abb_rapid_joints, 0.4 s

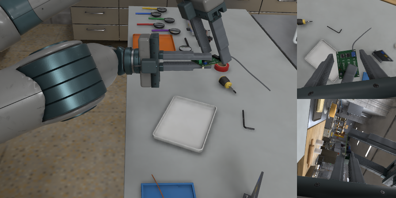R joints 110 -23 -113 85 -159 100 18, 682 267 295, 99 1 10, -10 16 98, 11. L joints 114 44 -88 94 -93 92 82, 704 292 304, 43 4 -90, 49 -85 20, 71. Torso joints 662. Camera 586 -378 652, -5 79 -61, 99 10 4
T_ROB_R: MoveAbsJ [109.7,-22.9,-113.0,84.9,-158.6,99.6,17.6], vmax, fine, tool0;
T_ROB_R: g_MoveTo 10.5;
T_ROB_L: MoveAbsJ [114.1,44.3,-88.4,94.5,-93.0,92.4,82.0], vmax, fine, tool0;
T_ROB_L: g_MoveTo 71.0;
Set_torso [662.3];

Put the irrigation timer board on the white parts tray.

T_ROB_R: g_MoveTo 0.0;
T_ROB_L: MoveAbsJ [114.0,44.7,-88.7,96.3,-94.8,91.7,83.3], vmax, fine, tool0;
